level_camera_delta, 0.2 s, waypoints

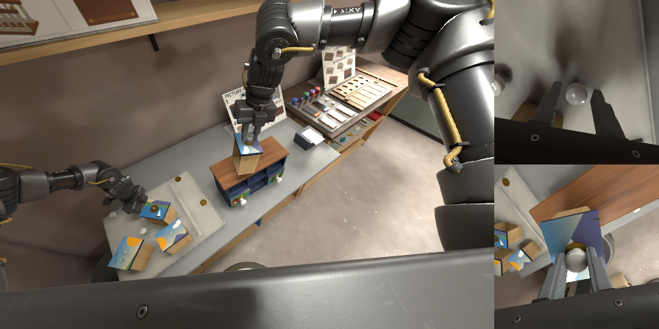R 8 388 395, -16 99 -4, 94 16 29, 26. L -473 763 306, 0 100 0, -9 0 100, 40. Base. Camera 796, 0 81 59, 100 0 0

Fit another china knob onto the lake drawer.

R562512477493504524474 L501506500500500500500 B500500500
